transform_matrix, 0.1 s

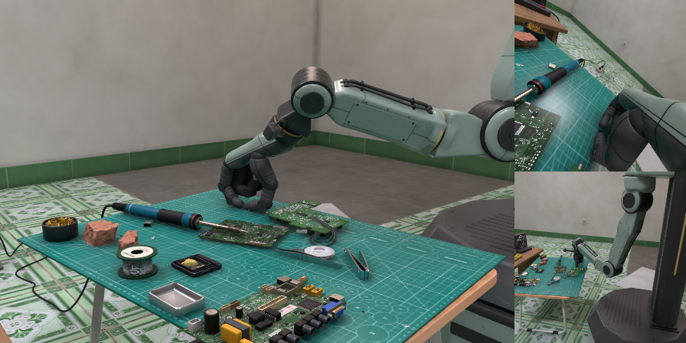R 510 -377 0, 1 -2 -100, 23 -97 2, 4, tips 22 40 128, 24 73 130, 8 52 90, -13 48 80. Camera 1086 389 289, -60 -77 -22, -79 62 0
matrix: 0.972 0.234 0.006 0.510 0.234 -0.972 -0.017 -0.377 0.002 0.018 -1.000 0.000; gripper: 0.004; thumb: 0.022 0.040 0.128; index: 0.024 0.073 0.130; middle: 0.008 0.052 0.090; ring: -0.013 0.048 0.080

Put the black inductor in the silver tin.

matrix: 0.973 0.232 0.005 0.510 0.232 -0.973 -0.014 -0.377 0.002 0.014 -1.000 -0.002; gripper: 0.000; thumb: 0.022 0.043 0.129; index: 0.024 0.070 0.131
